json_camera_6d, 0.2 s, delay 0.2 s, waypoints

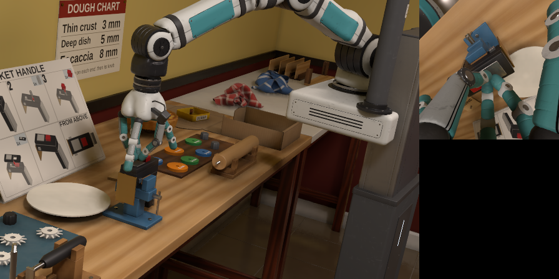R -158 33 1454, -14 94 30, -90 -25 36, 0, tips 0 -7 146, 102 -33 138, 6 5 148, -7 5 150, -101 -33 138. Base. Camera 640, 14 -95 -29
{"arm": {"position": [-0.158, 0.033, 1.454], "rotation": [-0.412, 0.216, -0.885, -0.900, -0.250, 0.358], "gripper": 0.000, "thumb": [0.000, -0.007, 0.146], "index": [0.102, -0.033, 0.138], "middle": [0.006, 0.005, 0.148], "ring": [-0.007, 0.005, 0.150], "little": [-0.101, -0.033, 0.138]}, "base": [0.000, 0.000, 0.000]}

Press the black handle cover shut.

{"arm": {"position": [-0.142, -0.016, 1.449], "rotation": [-0.376, 0.056, -0.925, -0.880, -0.332, 0.338], "gripper": 0.158, "thumb": [0.000, -0.090, 0.147], "index": [0.113, -0.037, 0.130], "middle": [0.052, 0.071, 0.148], "ring": [-0.053, 0.074, 0.148], "little": [-0.113, -0.037, 0.129]}, "base": [0.000, -0.001, -0.001]}
